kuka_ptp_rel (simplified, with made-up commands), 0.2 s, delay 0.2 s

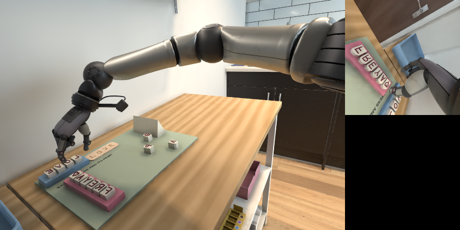R joints 111 68 57 72 -54 -47 -62, 571 -388 112, 16 -16 -97, 69 72 0, 31, tips 12 10 104, 12 69 105, 6 38 58, -8 34 53. Torso joints 790. Base. Camera 381 78 354, -13 -92 -36, -98 17 -10

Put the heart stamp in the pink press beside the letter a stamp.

PTP_REL {A1 3.51, A2 3.95, A3 -0.45, A4 6.70, A5 -5.04, A6 -1.76, A7 5.22}
GRIP(32.8)
SET_ring({ring_x 0.0, ring_y 0.3, ring_z 1.2})
